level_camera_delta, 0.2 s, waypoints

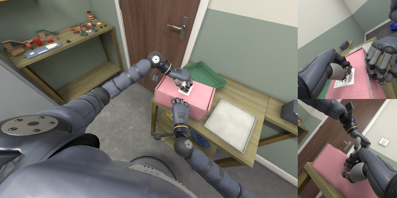R 132 492 307, 5 65 76, 4 -76 64, 15, tips 15 32 124, 21 61 125, 4 62 125, -12 63 121, -28 64 109. L 191 435 369, 40 91 -13, -86 42 28, 0, tips 15 -45 123, 22 -55 126, 4 -50 125, -13 -51 122, -28 -53 110. Base. Camera 584, 0 82 58, 100 0 0

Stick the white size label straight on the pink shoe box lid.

R500500500500500500502t500498500i500502500m500502500r500501500l501502500 L500500500t500499500i500502499m500501500r500499500l500500500 B500500500
